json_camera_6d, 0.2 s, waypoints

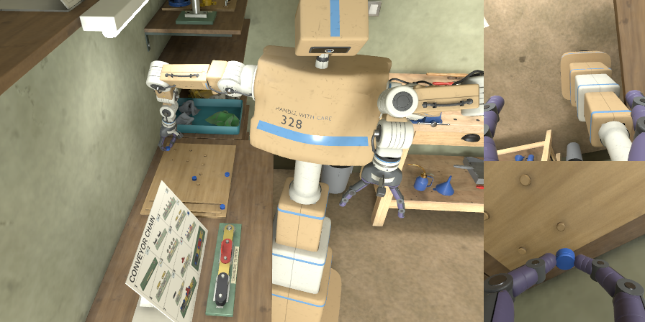R -351 -68 1787, -16 67 72, -65 47 -59, 17, tips 0 -16 146, 0 18 146. L 342 122 991, 1 78 63, -96 -17 23, 126, tips 0 75 146, 0 -74 147. Base. Camera 1160, 0 -78 -63
{"right": {"position": [-0.351, -0.068, 1.787], "rotation": [0.741, 0.566, -0.362, -0.652, 0.474, -0.592], "gripper": 0.017, "thumb": [0.000, -0.016, 0.146], "index": [0.000, 0.018, 0.146]}, "left": {"position": [0.342, 0.122, 0.991], "rotation": [-0.285, 0.603, -0.746, -0.959, -0.173, 0.226], "gripper": 0.126, "thumb": [0.000, 0.075, 0.146], "index": [0.000, -0.074, 0.147]}, "base": [0.000, 0.000, 0.000]}

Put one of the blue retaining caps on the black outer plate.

{"right": {"position": [-0.324, -0.039, 1.749], "rotation": [0.828, 0.486, -0.278, -0.533, 0.529, -0.661], "gripper": 0.003, "thumb": [0.000, -0.011, 0.144], "index": [0.000, 0.010, 0.144]}, "left": {"position": [0.342, 0.122, 0.991], "rotation": [-0.285, 0.603, -0.745, -0.959, -0.174, 0.226], "gripper": 0.126, "thumb": [0.000, 0.075, 0.146], "index": [0.000, -0.074, 0.147]}, "base": [0.000, 0.000, 0.000]}
